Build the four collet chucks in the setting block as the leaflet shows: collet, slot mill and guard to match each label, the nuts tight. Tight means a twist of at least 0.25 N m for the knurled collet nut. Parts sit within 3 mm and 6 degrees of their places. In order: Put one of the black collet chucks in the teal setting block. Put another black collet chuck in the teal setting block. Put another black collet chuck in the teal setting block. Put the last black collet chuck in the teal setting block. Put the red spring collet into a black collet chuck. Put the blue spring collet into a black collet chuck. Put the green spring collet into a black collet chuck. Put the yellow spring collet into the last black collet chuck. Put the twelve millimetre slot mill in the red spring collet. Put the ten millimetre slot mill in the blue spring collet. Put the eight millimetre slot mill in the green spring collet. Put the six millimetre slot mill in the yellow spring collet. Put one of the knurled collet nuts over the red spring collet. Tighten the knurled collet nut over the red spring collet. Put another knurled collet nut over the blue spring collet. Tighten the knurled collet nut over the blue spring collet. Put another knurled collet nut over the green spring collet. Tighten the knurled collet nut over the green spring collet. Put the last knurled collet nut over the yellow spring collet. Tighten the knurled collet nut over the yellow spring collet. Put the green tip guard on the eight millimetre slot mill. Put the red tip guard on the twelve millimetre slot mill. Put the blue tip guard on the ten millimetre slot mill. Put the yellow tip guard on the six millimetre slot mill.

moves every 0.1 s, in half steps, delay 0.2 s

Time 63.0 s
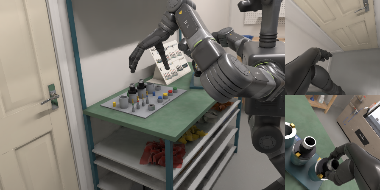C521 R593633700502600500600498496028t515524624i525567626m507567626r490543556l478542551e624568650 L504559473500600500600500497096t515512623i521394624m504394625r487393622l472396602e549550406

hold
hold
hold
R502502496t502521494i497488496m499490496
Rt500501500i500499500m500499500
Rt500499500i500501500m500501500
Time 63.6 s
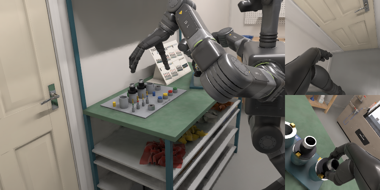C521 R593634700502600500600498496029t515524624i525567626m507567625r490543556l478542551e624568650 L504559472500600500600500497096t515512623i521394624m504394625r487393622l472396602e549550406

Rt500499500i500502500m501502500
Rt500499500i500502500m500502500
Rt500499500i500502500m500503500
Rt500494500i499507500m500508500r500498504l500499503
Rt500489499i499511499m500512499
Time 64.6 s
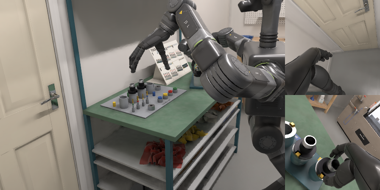C521 R593634700502600500600498496055t515511624i524581625m506582625r490541563l479539557e624568650 L504559472500600500600500497096t515512623i521394624m504394625r487393622l472396602e549550406

R499466497500496500500
R494440495500486500500l500500501
R483414490500474500500
R458414476500464500500
R428436461500456500500
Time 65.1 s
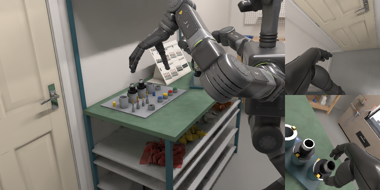C521 R592624699502600500600498505055t515512624i524581625m506582626r490541565l478539559e626565650 L504559472500600500600500497096t515512623i521394624m504394625r487393622l472396602e549550406

R406468451500448500500
R393488445500442500500
R391500444500438500500
R393504445500436500500e455478488
R396504444499434502500
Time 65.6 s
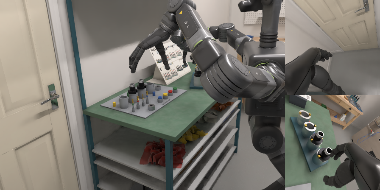C521 R572616689501600501590498544055t515512624i524581625m506582626r490541565l478539559e622561649 L504559472500600500600500497096t515512623i521394624m504394625r487393622l472396602e549550406

R394504443499430502500
R394504443499428502500
R395504446499426502500
R395504446499428502500
R393504445499426502500e463508489
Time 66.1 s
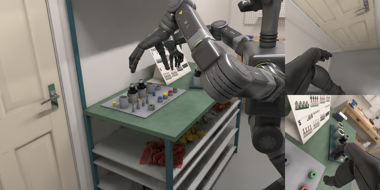C521 R543618675501600501544499590055t515512624i524581625m506582626r490541565l478539559e609556645 L504559472500600500600500497096t515512623i521394624m504394625r487393622l472396602e549550406

R395504446499428502500
R397504447499430502500
R396502449501432503500
R392502447501434503500
R394502448499440502500
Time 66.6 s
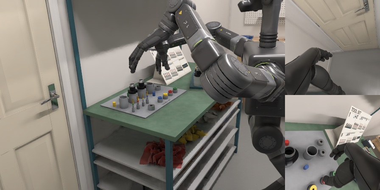C521 R519619662501600500489500599055t515512624i524581625m506582626r490541565l478539559e601557642 L504559472500600500600500497096t515512623i521394624m504394625r487393622l472396602e549550406

R395504446499442502500
R396504449499448502500
R396504449499452502500
R405506453499462502500
R421510461499474502500
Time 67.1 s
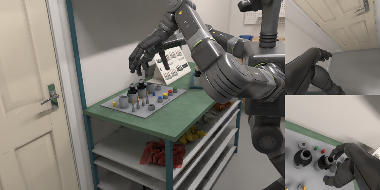C521 R492621649501600500442500581055t515512624i524581625m506582626r490541565l478539559e586560635 L504559472500600500600500497096t515512623i521394624m504394625r487393622l472396602e549550406

R446512474501484503500
R475514488
R494510499
hold
hold
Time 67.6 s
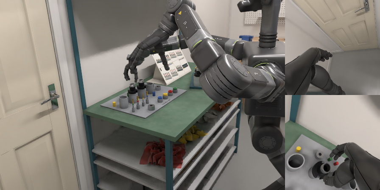C521 R477624641500600500428500570055t515512624i524581625m506582626r490541565l478539559e573565624 L504559472500600500600500497096t515512623i521394624m504394625r487393622l472396602e549550406

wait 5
R502498501
hold
hold
hold
R503508499
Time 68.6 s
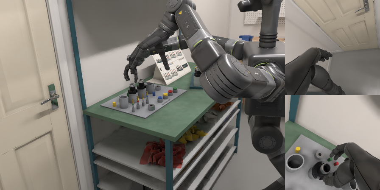C521 R476625642500600500429500570055t515512624i524581625m506582626r490541565l478539559e573566624 L504559472500600500600500497096t515512623i521394624m504394625r487393622l472396602e549550406

R503518499
R503532499
R502538501
R502540501
R502538501
R504530500
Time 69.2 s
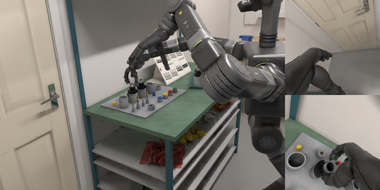C521 R476631642500600500429500570055t515512624i524581625m506582626r490541565l478539559e573570624 L504559472500600500600500497096t515512623i521394624m504394625r487393622l472396602e549550406

R503518499
R503506499
hold
hold
Rt500503500i499497501m500497500
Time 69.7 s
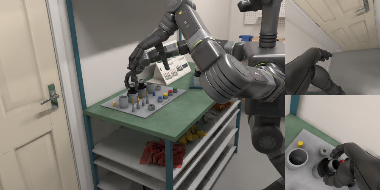C521 R476637642500600500429500570055t515512624i524581625m506582626r490541565l478539559e572572624 L504559472500600500600500497096t515512623i521394624m504394625r487393622l472396602e549550406

Rt500505500i499495501m500495500
Rt500505500i500495500m500495500
Rt500504500i500495500m500495500
Rt500504500i500494500m500495500
Rt500504500i500495500m500495500
Rt500504500i500494500m500495500
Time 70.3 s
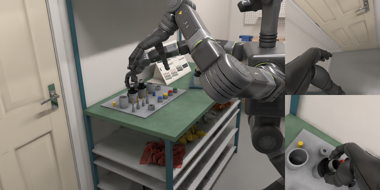C521 R476637642500600500429500570044t515517624i524576625m506576626r490541565l478539559e572572624 L504559472500600500600500497096t515512623i521394624m504394625r487393622l472396602e549550406

Rt500504500i500494500m500495500
Rt500504500i500494500m500494500
Rt500501500i500498500m500499500
Rt501516497i499492498m500493497r500500499l501500499
Rt502531490i498485495m499486494r500500497l501500497
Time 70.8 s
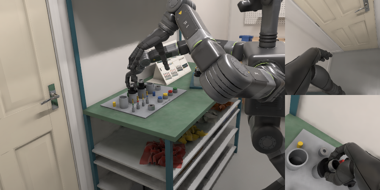C521 R476637642500600500429500570033t516521625i524568626m506570626r490541565l478539559e572572624 L504559472500600500600500497096t515512623i521394624m504394625r487393622l472396602e549550406

Rt504540483i497480492m499480491
Rt504538484r500500497l501500497
Rt504539483i497478492m500479491r500500497l500500498
Rt504539484l500500498
Rr500500497l500500498
hold
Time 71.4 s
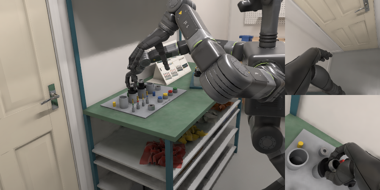C521 R476637641500600500429500570029t516524624i524567625m506569625r490541561l479539556e572572624 L504559472500600500600500497096t515512623i521394624m504394625r487393622l472396602e549550406

Rr500501497l500501498
R502494501
R502488501
R502482501t504539483r499501499l500501499
R502470501
R503454499
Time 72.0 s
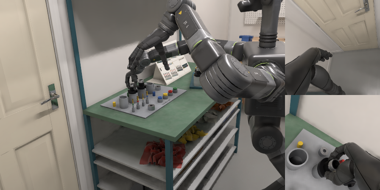C521 R476637642500600500429500570029t516524624i524567625m507569625r490541557l479540552e572572624 L504559472500600500600500497096t515512623i521394624m504394625r487393622l472396602e549550406

R504438497r500501499l500501499
R504424497
R503422499500500500500
R501428498
R502444496
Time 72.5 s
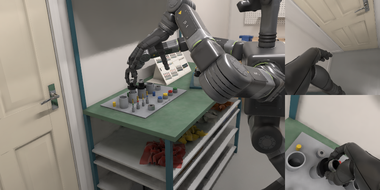C521 R477628642500600500429500570029t516524624i524567625m507569626r490543556l478542551e574567625 L504559472500600500600500497096t515512623i521394624m504394625r487393622l472396602e549550406

R501454498
R503468499
hold
hold
hold
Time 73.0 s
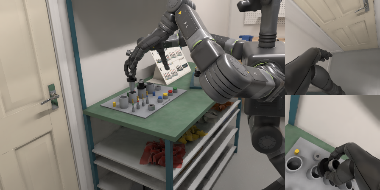C521 R476617642500600500429500570029t516524624i524567625m507569626r490543556l478542551e574562624 L504559472500600500600500497096t515512623i521394624m504394625r487393622l472396602e549550406

hold
hold
R504490495
hold
hold
hold
